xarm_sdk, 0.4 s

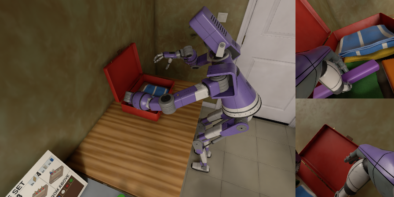R 490 -60 280, 55 18 -82, 78 25 58, 96, tips 15 -10 124, 21 99 126, 4 103 125, -13 105 122. L 586 170 54, -13 -18 -97, -30 94 -14, 23, tips 14 -26 124, 21 -64 126, 4 -65 126, -13 -64 121. Base. Camera 151 1078 1009, 28 -68 -67, -94 -35 -3
right.set_servo_cartesian([490.1, -59.6, 279.6, 144.7, -0.2, 107.8])
right.set_gripper_position(850)
right.move_thumb(15.1, -10.0, 123.6)
right.move_index(21.0, 98.9, 126.3)
right.move_middle(3.8, 103.5, 125.4)
right.move_ring(-12.7, 104.5, 121.6)
left.set_servo_cartesian([585.8, 170.1, 54.2, -171.9, -10.1, -163.9])
left.set_gripper_position(207)
left.move_thumb(14.5, -26.1, 124.4)
left.move_index(21.0, -64.1, 125.8)
left.move_middle(4.1, -64.9, 125.7)
left.move_ring(-12.6, -64.3, 121.4)
base.move(0.0, 0.0, 0.0)

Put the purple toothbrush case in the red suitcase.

right.set_servo_cartesian([490.3, -59.8, 279.6, 144.6, -0.3, 107.8])
right.move_thumb(15.2, -10.1, 123.6)
right.move_index(21.2, 103.3, 124.5)
right.move_middle(3.8, 103.7, 125.4)
right.move_ring(-12.6, 104.0, 121.5)
left.set_servo_cartesian([585.4, 170.0, 48.9, -172.0, -10.1, -163.9])
left.set_gripper_position(75)
left.move_thumb(13.2, -46.1, 118.4)
left.move_index(20.4, -52.8, 122.5)
left.move_middle(4.2, -59.8, 123.3)
left.move_ring(-12.1, -60.0, 119.9)
base.move(0.1, 0.2, 0.0)
